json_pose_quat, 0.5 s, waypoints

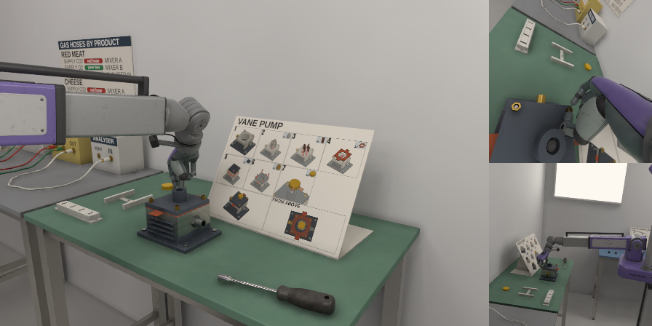R 728 162 913, -3 -8 -100, 34 94 -8, 3, tips 18 32 104, 18 64 105, 6 36 87, -9 32 78, -18 32 70. Base. Camera 192 -652 1235, 67 70 -25, 72 -69 -1
{"arm": {"position": [0.728, 0.162, 0.913], "rotation": [0.007, -0.173, -0.984, 0.040], "gripper": 0.003, "thumb": [0.018, 0.032, 0.104], "index": [0.018, 0.064, 0.105], "middle": [0.006, 0.036, 0.087], "ring": [-0.009, 0.032, 0.078], "little": [-0.018, 0.032, 0.070]}, "base": [0.000, 0.000, 0.000]}

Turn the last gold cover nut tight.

{"arm": {"position": [0.728, 0.165, 0.912], "rotation": [-0.005, 0.434, -0.901, 0.007], "gripper": 0.004, "thumb": [0.017, 0.031, 0.104], "index": [0.019, 0.065, 0.105], "ring": [-0.009, 0.031, 0.078], "little": [-0.018, 0.032, 0.071]}}
